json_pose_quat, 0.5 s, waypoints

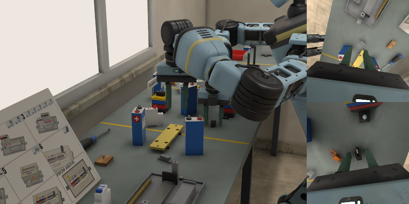R 367 75 879, 1 -1 -100, -100 -8 0, 42. L 392 416 1060, 0 1 -100, 97 25 1, 33. Base. Camera 23 1484 1470, 36 -87 -34, -93 -38 -2
{"right": {"position": [0.367, 0.075, 0.879], "rotation": [0.002, 0.736, -0.677, 0.005], "gripper": 0.042}, "left": {"position": [0.392, 0.416, 1.060], "rotation": [0.001, -0.613, -0.790, -0.004], "gripper": 0.033}, "base": [0.000, 0.000, 0.000]}

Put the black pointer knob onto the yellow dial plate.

{"right": {"gripper": 0.002}}
